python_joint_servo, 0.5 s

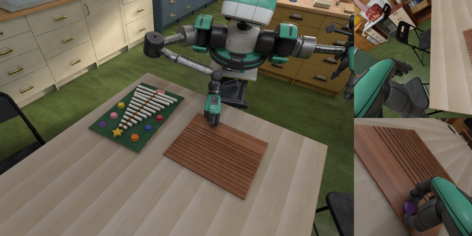R joints 114 43 -110 132 45 -73 93, 461 -53 24, 0 1 -100, 99 13 0, 26, tips 15 25 124, 24 65 126, 6 66 125, -10 41 66, -21 39 60. L joints 116 86 -58 119 86 -99 40, 454 366 318, 0 0 -100, -98 -18 0, 96, tips 15 12 123, 21 -106 124, 4 -106 125, -13 -107 122, -28 -104 102. Torso joints 128. Base. Camera 1214 -52 760, -69 -17 -70, -26 97 2
right.servo_j([1.982, 0.743, -1.928, 2.297, 0.782, -1.267, 1.622])
right.gripper.move(0.026)
right.move_thumb(0.015, 0.025, 0.124)
right.move_index(0.024, 0.065, 0.126)
right.move_middle(0.006, 0.066, 0.125)
right.move_ring(-0.010, 0.041, 0.066)
right.move_little(-0.021, 0.039, 0.060)
left.servo_j([2.030, 1.504, -1.011, 2.072, 1.495, -1.724, 0.699])
left.gripper.move(0.096)
left.move_thumb(0.015, 0.012, 0.123)
left.move_index(0.021, -0.106, 0.124)
left.move_middle(0.004, -0.106, 0.125)
left.move_ring(-0.013, -0.107, 0.122)
left.move_little(-0.028, -0.104, 0.102)
torso.move(0.128)
base.move(0.000, 0.000, 0.000)

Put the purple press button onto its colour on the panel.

right.servo_j([2.008, 0.756, -1.899, 2.308, 0.832, -1.280, 1.597])
right.gripper.move(0.008)
right.move_thumb(0.016, 0.041, 0.121)
right.move_index(0.023, 0.056, 0.124)
right.move_middle(0.006, 0.059, 0.123)
right.move_ring(-0.010, 0.041, 0.064)
right.move_little(-0.021, 0.039, 0.058)
